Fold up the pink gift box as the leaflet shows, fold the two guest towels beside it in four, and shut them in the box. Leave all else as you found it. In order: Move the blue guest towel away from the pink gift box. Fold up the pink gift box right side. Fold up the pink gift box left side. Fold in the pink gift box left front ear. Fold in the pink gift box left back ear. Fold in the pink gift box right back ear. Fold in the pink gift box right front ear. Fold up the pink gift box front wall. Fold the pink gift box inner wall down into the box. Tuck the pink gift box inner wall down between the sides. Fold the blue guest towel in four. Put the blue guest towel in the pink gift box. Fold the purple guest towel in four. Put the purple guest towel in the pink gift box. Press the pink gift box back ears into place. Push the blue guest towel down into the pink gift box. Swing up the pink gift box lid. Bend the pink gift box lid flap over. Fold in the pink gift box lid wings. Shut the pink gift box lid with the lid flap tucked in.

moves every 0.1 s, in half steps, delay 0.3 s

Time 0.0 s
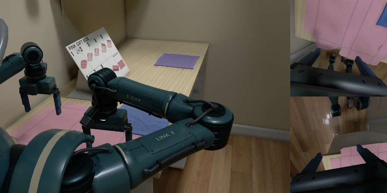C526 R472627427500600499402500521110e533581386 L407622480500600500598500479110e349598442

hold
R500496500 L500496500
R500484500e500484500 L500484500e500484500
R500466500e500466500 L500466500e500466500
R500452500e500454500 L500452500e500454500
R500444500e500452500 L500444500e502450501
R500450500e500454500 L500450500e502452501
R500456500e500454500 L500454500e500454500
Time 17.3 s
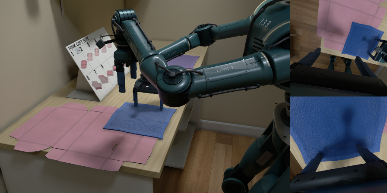C526 R501657548500600500404500529110e566582580 L483597481500600500526500596110e517573420

R500502500
R500504500
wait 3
R500504500
hold
R500504500
hold
hold
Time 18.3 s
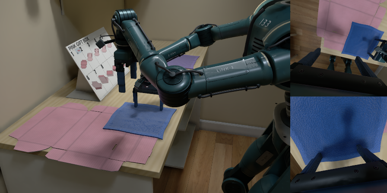C526 R501657548500600500404500529110e566582579 L483597481500600500526500596110e517573420

R503504514
R508504530
R511504539
R511504539
R511504539
R510504541
R510504541
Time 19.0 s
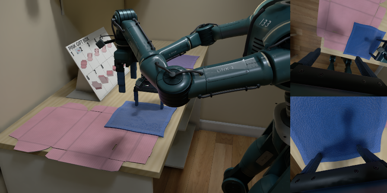C526 R502657554500600500404500529110e568582583 L483597481500600500526500596110e517573420

R510504541
R511504539
R513504540
R513504540
R510506538
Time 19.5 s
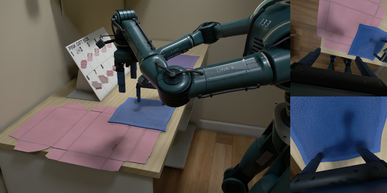C526 R505657563500600499404500529110e572581588 L483597481500600500526500596110e517573420

R506506525
R504504512
hold
hold
R506506520 L484526507501500505500e501498491
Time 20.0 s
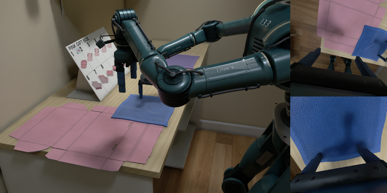C526 R507657571500600499404500529110e575581591 L483597481500600500526500596110e517573420

R511506537 L468552514503502514500e499490483
R512506547 L460564516504502516500e500496484
R512504547 L461562518506502517500e501508494
R512504547 L461564518506500517500e504522500
R512506547 L462564517504500516500
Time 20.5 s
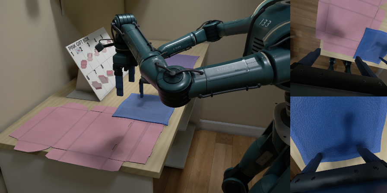C526 R508657575500600499404500529110e577580593 L479604483494600502527500596110e517572418

R513506545 L460562516505502515500
R513506545 L459562517506502517500e510538511
R513506548 L461562518506502517500
R512506547 L463562520504502516500
R513506548 L460562516504500516500
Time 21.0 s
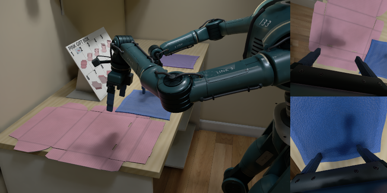C526 R511657586500600499404500529110e581579596 L469620487479598506528500596110e519579420

R513506548 L462562517506500517500
R512506547 L462562517506502517500
R512506547 L464562518504502516500
R513506548 L474556512
R513506548 L488550504
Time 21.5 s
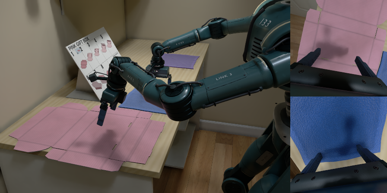C526 R513657597500600499404500529110e584579598 L459637491465593511529500596110e521587424

R514506546 L495544501
R513506545 L496542502
R513506548 L498526503
R513506545
R510506530 L500502500
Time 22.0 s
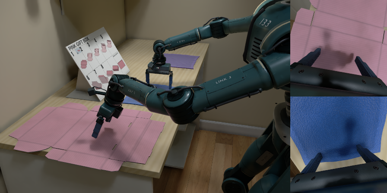C526 R516657608500600499404500529110e586578599 L454650493460591512529500596110e523591429

hold
hold
L500500500
R502502504
R503482502 L500504500
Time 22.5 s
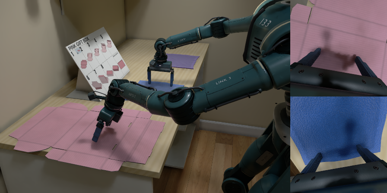C526 R518657614500600499404500529110e587578599 L453653493460591512529500596110e524592430

R503460499 L500508500
R500442496 L500510500
R501444494 L500510500
R500464496
hold
hold
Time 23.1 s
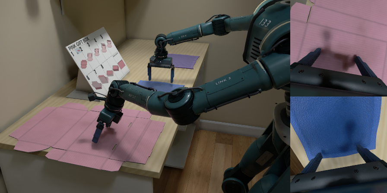C526 R518649614500600500404500529110e589574602 L453654493460591512529500596110e524593430

hold
L500500500
L500502500
L500504500
L500508500
hold
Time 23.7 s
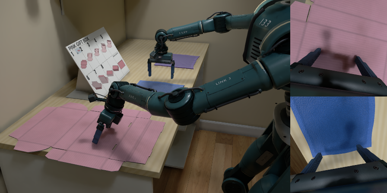C526 R518646614500600500404500529110e590573602 L453655493460591512529500596110e524593430

hold
L500506500500500500500
R500500500 L500508500
hold
hold
R511498474495502501489 L510508495
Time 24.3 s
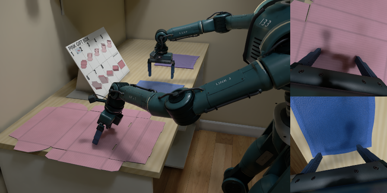C526 R518646614500600500404500529110e590573602 L453655494460591513530500596110e524593431

R522496448488502504477e534490518 L521508492498500499500e499502478
R529492436484500504500 L528506489498500496500
R528492438483500506480 L531506488
R528494438483500506500 L536506487497500493500
R529494436484500504486 L543506484495500490500
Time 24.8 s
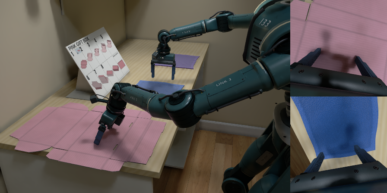C526 R522645605498600493404500529087e595572605 L456655493460591513529500596110e524593427

R529494436484500504500 L545506483496500488500
R527494435483500506486 L545506483496500488500
R529494436481500505500 L547506484496500488500
R529492436482500503486 L547506484496502488500
R526492437484500504500 L547506484496502488500
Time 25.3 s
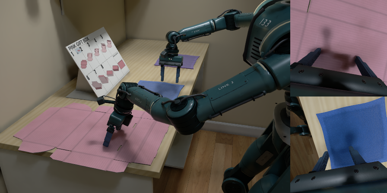C526 R529643588493597478404499530056e605572608 L466656489466594510529500596110e525595420

R526494437484500504485 L545506483496500488500
R528494438483500506500 L545506483496500488500
R528496438483500506491 L545506483496500488500
R523502439483500506500 L547506484496500488500e502500480
R516512442481498505494 L547506484496500488500
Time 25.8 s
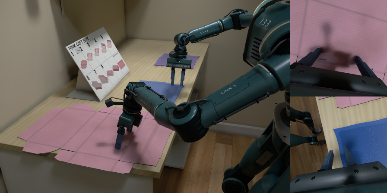C526 R537641571489592464405500530030e613571610 L477656485475596508529500596110e527596414

R513516447481498505500 L545506483494500487500
R513516447481500505494 L545506483496500488500
R514516445483500506500 L545504483496500488500
R514518445483500506496 L547504484495500490500
R513518447481500505500 L545504483495500490500
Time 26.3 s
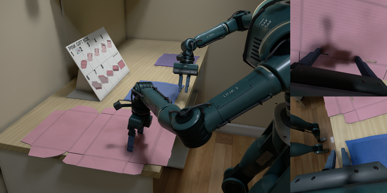C526 R541644557484585449404500529012e616574610 L489656481484599506529499596110e528597409

R513516447481500505494 L544504485495500490500
R512516444483500506500e498514496 L544504485496500488500
R512516449483500506500e498514496 L544504485496500488500
R507510469 L544504485496502488500
R503504490 L542504485496502491500
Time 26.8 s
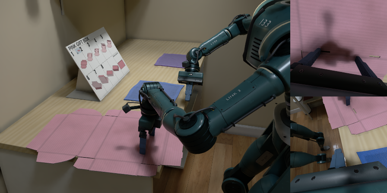C526 R545648542481574436404500529000e617578609 L500657477493600502529500596110e530598405

R500498500499500502500 L527504490497500493500
L510504495
R500500500
hold
hold
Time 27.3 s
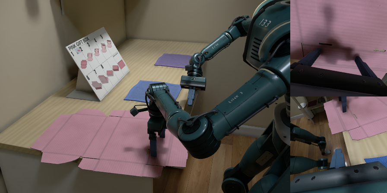C526 R546649538479571432404500529000e617579609 L508657475500600500529500596110e531599403

hold
L483482509
L462464517
L439468528500496500500
L428488534500492500500e476480551
L423498538502492501500
L422498537501492503500
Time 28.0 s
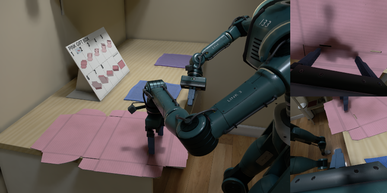C526 R546649538479571432404500529000e617579609 L503652477500600500529500596110e528597407

L423500535499490502500
L427500533499490502500
L449506523
L475512511
L488518504502500501500
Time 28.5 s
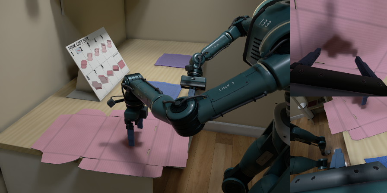C526 R546649538479571432404500529000e617579609 L484652486501600499521500598110e524592424

L492518502
L495516501
L497512501
L500512500
L500512500
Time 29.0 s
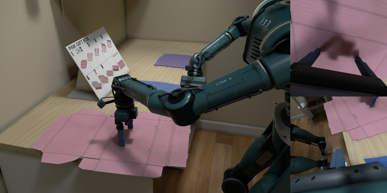C526 R546649538479571432404500529000e617579609 L478655488500600500519500598110e524592429

hold
hold
hold
L508510498
L516510493500502500500
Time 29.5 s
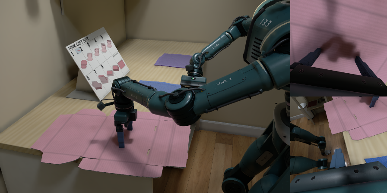C526 R546649538479571432404500529000e617579609 L478657488500600500519500598110e524593430

L523510493
L524510491498502499500
L524510491
L522510490499502497500
L523510488499502497500
L524510491498502499500
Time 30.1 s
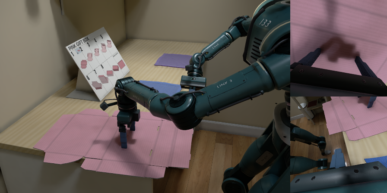C526 R546649538479571432404500529000e617579609 L481657488499600500521500598110e525594425

L524510491498502499500
L522510490e501502482
L522510490499504497500
L522510490
hold
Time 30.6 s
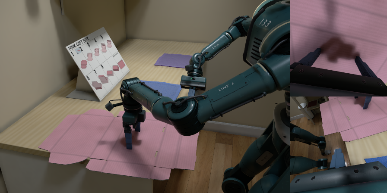C526 R546649538479571432404500529000e617579609 L486657486499600500522500597110e525596421

L509510496
hold
hold
L516510493
L528510489498502499500
L533510487
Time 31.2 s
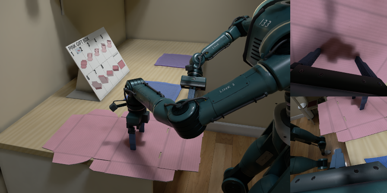C526 R546649538479571432404500529000e617579609 L489657485499600500524500597110e526596419

L532510486498504499500
L531510488
L531510488
L533510487499502497500
L533510487499504497500
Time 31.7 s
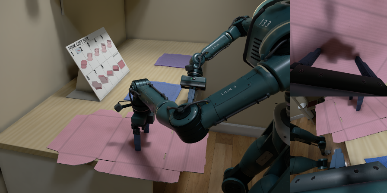C526 R546649538479571432404500529000e617579609 L495657483499600500526500597110e527597414

L532510489
L532508489498504499500
L532508486
L531508488
L520508491499502497500
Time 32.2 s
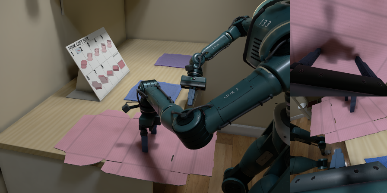C526 R546649538479571432404500529000e617579609 L502657481499600500528500596110e529599409

L510508495
hold
hold
R496518488
R491536476
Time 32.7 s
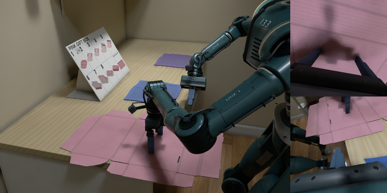C526 R546649538479571432404500529000e617579609 L506657479499600500529500596110e530599407

R489544468
R490542470
R490538470
R491532469
R489520468
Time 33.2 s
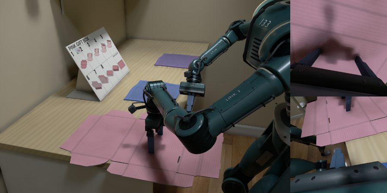C526 R544657533479570432404500529000e612585606 L506657479500600500529500596110e530599407

R491510472
R494504483
hold
hold
hold
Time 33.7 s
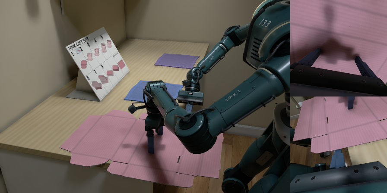C526 R542662526479571432404500529000e606590603 L506657479500600500529500596110e530599407

R498488499
R499476497
R498470496
R499472495
R495472492
R495474490
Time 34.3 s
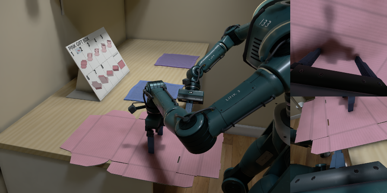C526 R542659525479571433404500529000e607588604 L506657479500600500530500596110e530599407

R494474487
R493476484
R492478481
R494482480
R492482479
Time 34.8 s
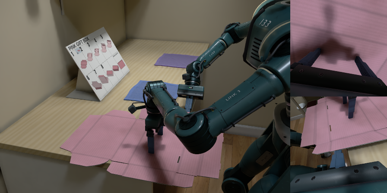C526 R541652523479571433404500529000e606586604 L506657479500600500530500596110e530599407

R493484477
R494488475e480496495
R493490473
R492494474
R494496475
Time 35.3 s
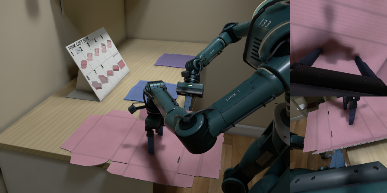C526 R540648518479571433404500530000e602585604 L506657479500600500530500595110e530599407

R493500477
R495502478
R495504481
R494504483
R496504488
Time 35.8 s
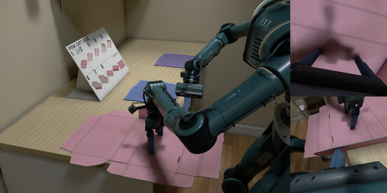C526 R538647513479571433404499530000e598586602 L506657479500600500530500595110e530599407

hold
hold
hold
R505502510
R508500521
R509500528
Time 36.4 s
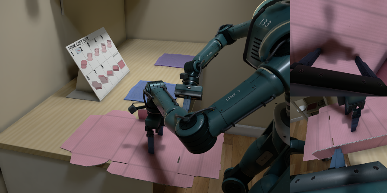C526 R537647510479571433404499530000e596587601 L506657479500600500530500595110e530599407

R509500528
R506502525
R505504519
R506506517
R505506515
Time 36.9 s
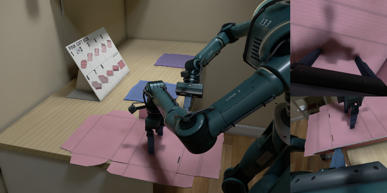C526 R539647516479571432404499529000e601585603 L506657479500600500530500595110e530599407

R504504509
R500502504
R499500502
hold
R499500497
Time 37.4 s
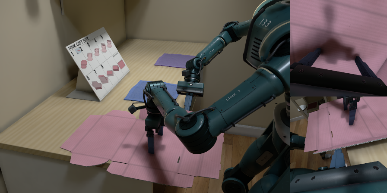C526 R540648520479571432404500529000e604585604 L506657479500600500530500595110e530599407

R494498483
R488496465
R486496457
R488498458
R489504463
